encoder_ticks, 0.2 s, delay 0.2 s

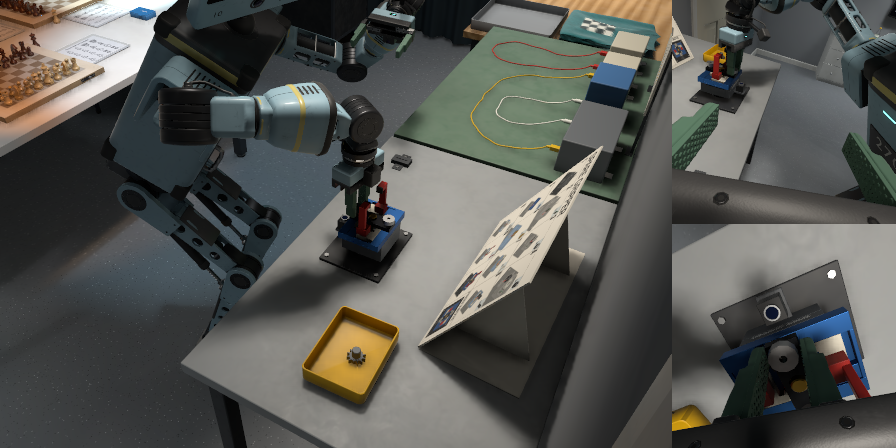R joints -1 127 33 105 -62 77 62, 487 -368 105, 0 0 -100, 49 87 0, 29. L joints 91 23 -20 102 -62 86 -30, 462 67 261, -27 -94 -21, -96 27 4, 110. Torso joints 324. Base. Camera 610 -1293 870, -13 74 -66, 98 18 0
2033,3492,2425,3242,1339,2921,2749,29,3079,2311,1818,3205,1343,3021,1707,110,324,0,0,2048

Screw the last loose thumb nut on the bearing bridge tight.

1996,3459,2488,3243,1307,2958,2217,29,3079,2311,1818,3205,1343,3021,1707,110,324,0,0,2048
